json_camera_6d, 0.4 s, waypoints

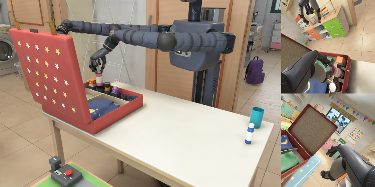R -481 -234 1270, -12 99 -11, -22 -13 -97, 57, tips 15 11 125, 23 82 125, 7 83 125, -10 41 66, -21 39 59. L -237 -131 1298, 0 92 38, 99 -6 14, 13, tips 14 -33 124, 24 -59 125, 6 -63 125, -10 -43 56, -22 -42 51. Base. Camera 533, 0 -92 -38
{"right": {"position": [-0.481, -0.234, 1.270], "rotation": [0.968, 0.093, -0.233, -0.220, -0.131, -0.967], "gripper": 0.057, "thumb": [0.015, 0.011, 0.125], "index": [0.023, 0.082, 0.125], "middle": [0.007, 0.083, 0.125], "ring": [-0.010, 0.041, 0.066], "little": [-0.021, 0.039, 0.059]}, "left": {"position": [-0.237, -0.131, 1.298], "rotation": [-0.151, -0.377, 0.914, 0.989, -0.057, 0.140], "gripper": 0.013, "thumb": [0.014, -0.033, 0.124], "index": [0.024, -0.059, 0.125], "middle": [0.006, -0.063, 0.125], "ring": [-0.010, -0.043, 0.056], "little": [-0.022, -0.042, 0.051]}, "base": [0.000, 0.000, 0.000]}

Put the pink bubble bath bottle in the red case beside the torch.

{"right": {"position": [-0.481, -0.234, 1.270], "rotation": [0.968, 0.093, -0.233, -0.220, -0.130, -0.967], "gripper": 0.057, "thumb": [0.015, 0.011, 0.125], "index": [0.023, 0.083, 0.125], "middle": [0.007, 0.083, 0.125], "ring": [-0.010, 0.041, 0.066], "little": [-0.021, 0.038, 0.059]}, "left": {"position": [-0.236, -0.126, 1.300], "rotation": [-0.151, -0.377, 0.914, 0.989, -0.057, 0.140], "gripper": 0.000, "thumb": [0.015, -0.048, 0.119], "index": [0.023, -0.052, 0.122], "middle": [0.006, -0.054, 0.122], "ring": [-0.011, -0.043, 0.056], "little": [-0.021, -0.041, 0.051]}, "base": [0.000, 0.000, -0.001]}
